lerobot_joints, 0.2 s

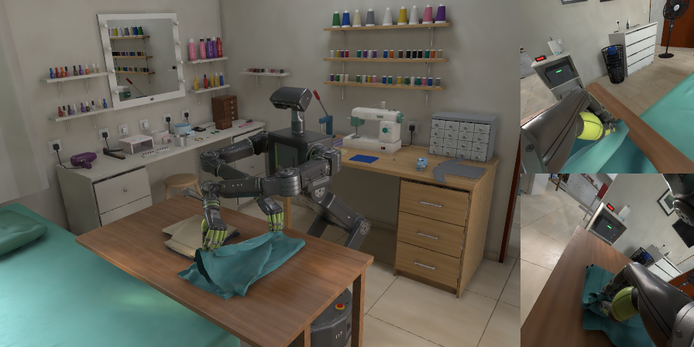R joints 84 12 -102 114 -127 32 -147, 299 174 834, 1 26 -97, 5 96 26, 2, tips 14 30 124, 21 46 124, 2 47 126, -13 47 122, -27 49 109. L joints 91 19 -95 62 42 -97 134, 686 242 922, 45 12 -89, -8 -98 -17, 0, tips 14 -36 126, 21 -50 125, 5 -52 126, -13 -47 122, -28 -49 110. Torso joints 328. Base. Camera 1270 1388 1644, -56 -76 -34, -79 60 -5
{"right_j1.pos": 83.9, "right_j2.pos": 11.6, "right_j3.pos": -102.0, "right_j4.pos": 113.8, "right_j5.pos": -126.5, "right_j6.pos": 32.1, "right_j7.pos": -147.4, "right_grip.pos": 2, "right_thumb_x.pos": 14.3, "right_thumb_y.pos": 29.9, "right_thumb_z.pos": 123.7, "right_index_x.pos": 20.9, "right_index_y.pos": 46.5, "right_index_z.pos": 124.4, "right_middle_x.pos": 2.1, "right_middle_y.pos": 47.4, "right_middle_z.pos": 125.6, "right_ring_x.pos": -12.7, "right_ring_y.pos": 47.5, "right_ring_z.pos": 122.0, "right_little_x.pos": -27.4, "right_little_y.pos": 49.0, "right_little_z.pos": 109.5, "left_j1.pos": 91.3, "left_j2.pos": 18.8, "left_j3.pos": -95.4, "left_j4.pos": 61.9, "left_j5.pos": 41.8, "left_j6.pos": -97.4, "left_j7.pos": 133.6, "left_grip.pos": 0, "left_thumb_x.pos": 14.1, "left_thumb_y.pos": -36.3, "left_thumb_z.pos": 125.9, "left_index_x.pos": 20.6, "left_index_y.pos": -49.7, "left_index_z.pos": 125.3, "left_middle_x.pos": 4.5, "left_middle_y.pos": -51.6, "left_middle_z.pos": 125.9, "left_ring_x.pos": -12.7, "left_ring_y.pos": -47.0, "left_ring_z.pos": 122.1, "left_little_x.pos": -28.1, "left_little_y.pos": -49.2, "left_little_z.pos": 109.5, "t1.pos": 328.1, "forward.pos": 0.0, "left.pos": 0.0, "turn_left.pos": 0.0}

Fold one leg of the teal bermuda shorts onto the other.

{"right_j1.pos": 83.9, "right_j2.pos": 12.1, "right_j3.pos": -102.8, "right_j4.pos": 113.8, "right_j5.pos": -126.4, "right_j6.pos": 31.4, "right_j7.pos": -148.5, "right_grip.pos": 0, "right_thumb_x.pos": 18.0, "right_thumb_y.pos": 56.8, "right_thumb_z.pos": 113.5, "right_index_x.pos": 19.1, "right_index_y.pos": 32.2, "right_index_z.pos": 117.5, "right_middle_x.pos": 4.7, "right_middle_y.pos": 39.5, "right_middle_z.pos": 120.8, "right_ring_x.pos": -12.7, "right_ring_y.pos": 47.3, "right_ring_z.pos": 121.9, "right_little_x.pos": -27.6, "right_little_y.pos": 49.1, "right_little_z.pos": 109.4, "left_j1.pos": 89.5, "left_j2.pos": 16.0, "left_j3.pos": -95.7, "left_j4.pos": 59.2, "left_j5.pos": 40.5, "left_j6.pos": -96.8, "left_j7.pos": 135.2, "left_grip.pos": 0, "left_thumb_x.pos": 16.1, "left_thumb_y.pos": -56.3, "left_thumb_z.pos": 120.0, "left_index_x.pos": 19.9, "left_index_y.pos": -40.4, "left_index_z.pos": 121.6, "left_middle_x.pos": 4.0, "left_middle_y.pos": -47.7, "left_middle_z.pos": 123.5, "left_ring_x.pos": -12.7, "left_ring_y.pos": -47.7, "left_ring_z.pos": 121.6, "left_little_x.pos": -28.0, "left_little_y.pos": -49.1, "left_little_z.pos": 109.5, "t1.pos": 328.1, "forward.pos": 0.1, "left.pos": -0.1, "turn_left.pos": 0.0}
